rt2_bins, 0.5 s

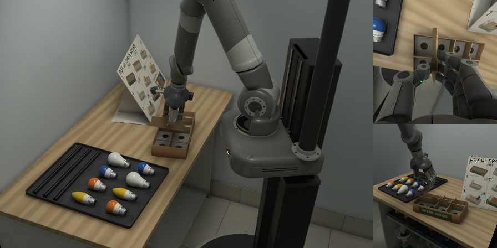R 305 -324 155, 9 -19 -98, -20 -96 17, 0, tips 0 -11 175, 30 9 177, 0 10 178, -30 10 177. Base. Camera 455 1196 1160, -11 -82 -56, -99 12 3

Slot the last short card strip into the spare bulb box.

0 115 121 124 129 132 116 255 128 128 128 128 128 128 128 128 128 128 128 128 128 128 128
